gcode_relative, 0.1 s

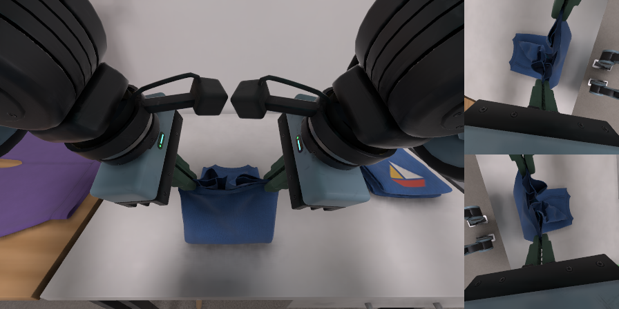R 419 -62 973, 36 25 -90, 93 1 37, 4. L 422 68 972, 35 -23 -91, -93 0 -36, 3. Base. Head 0 40. Camera 241 0 1176, 77 0 -64, 0 -100 0

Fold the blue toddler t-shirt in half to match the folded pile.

T1 G91 G1 X6.9 Y-1.0 Z-2.1 A-0.1 B1.1 C0.0 S1.6
T2 G91 G1 X6.0 Y0.0 Z-2.2 A0.0 B1.1 C0.0 S0.3
